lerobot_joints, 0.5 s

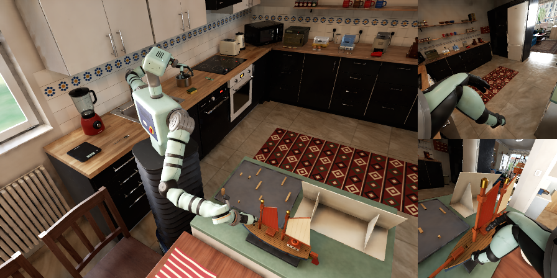R joints -40 26 65 89 108 -79 13, 56 -657 199, 42 34 -84, 63 -78 -1, 34, tips 13 7 105, 13 71 105, 6 37 62. L joints -3 90 20 103 135 -73 42, 400 402 479, 0 -57 -82, -100 0 -1, 62, tips 13 -2 105, 20 -77 106, 5 -77 106. Torso joints 453. Base. Camera -430 -1172 1164, 42 69 -58, 82 -56 -7
{"right_j1.pos": -40.2, "right_j2.pos": 26.5, "right_j3.pos": 65.4, "right_j4.pos": 89.4, "right_j5.pos": 107.8, "right_j6.pos": -79.1, "right_j7.pos": 13.1, "right_grip.pos": 43, "right_thumb_x.pos": 12.9, "right_thumb_y.pos": 6.8, "right_thumb_z.pos": 104.9, "right_index_x.pos": 13.0, "right_index_y.pos": 71.2, "right_index_z.pos": 105.4, "right_middle_x.pos": 5.7, "right_middle_y.pos": 36.7, "right_middle_z.pos": 62.2, "left_j1.pos": -3.4, "left_j2.pos": 89.8, "left_j3.pos": 20.4, "left_j4.pos": 102.6, "left_j5.pos": 135.3, "left_j6.pos": -73.0, "left_j7.pos": 41.9, "left_grip.pos": 77, "left_thumb_x.pos": 12.9, "left_thumb_y.pos": -2.0, "left_thumb_z.pos": 104.6, "left_index_x.pos": 19.6, "left_index_y.pos": -76.9, "left_index_z.pos": 105.7, "left_middle_x.pos": 5.1, "left_middle_y.pos": -76.8, "left_middle_z.pos": 105.5, "t1.pos": 453.1, "forward.pos": 0.0, "left.pos": 0.0, "turn_left.pos": 0.0}

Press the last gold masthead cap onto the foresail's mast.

{"right_j1.pos": -35.7, "right_j2.pos": 22.1, "right_j3.pos": 64.1, "right_j4.pos": 80.8, "right_j5.pos": 113.6, "right_j6.pos": -80.3, "right_j7.pos": 2.7, "right_grip.pos": 43, "right_thumb_x.pos": 12.8, "right_thumb_y.pos": 6.6, "right_thumb_z.pos": 105.0, "right_index_x.pos": 13.0, "right_index_y.pos": 71.4, "right_index_z.pos": 105.4, "right_middle_x.pos": 5.7, "right_middle_y.pos": 36.8, "right_middle_z.pos": 61.5, "left_j1.pos": -3.4, "left_j2.pos": 89.8, "left_j3.pos": 20.4, "left_j4.pos": 102.6, "left_j5.pos": 135.3, "left_j6.pos": -73.1, "left_j7.pos": 41.9, "left_grip.pos": 78, "left_thumb_x.pos": 13.0, "left_thumb_y.pos": -1.5, "left_thumb_z.pos": 105.0, "left_index_x.pos": 19.5, "left_index_y.pos": -77.0, "left_index_z.pos": 105.7, "left_middle_x.pos": 5.0, "left_middle_y.pos": -76.9, "left_middle_z.pos": 105.5, "t1.pos": 453.0, "forward.pos": 0.0, "left.pos": 0.0, "turn_left.pos": 0.0}
